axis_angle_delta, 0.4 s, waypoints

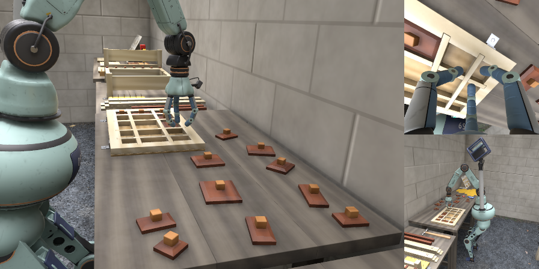R 379 115 72, 1 -3 -100, -1 -100 3, 37, tips 0 -26 146, 23 13 147, -24 13 147. Base. Camera 126 -935 388, 29 90 -32, 96 -29 4

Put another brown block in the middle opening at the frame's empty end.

position: 0.0 0.0 0.0; gripper: 3.7; thumb: 0.0 0.1 0.1; index: 0.1 0.0 0.0; middle: 0.0 0.0 0.0
base: 0.0 -6.5 0.1
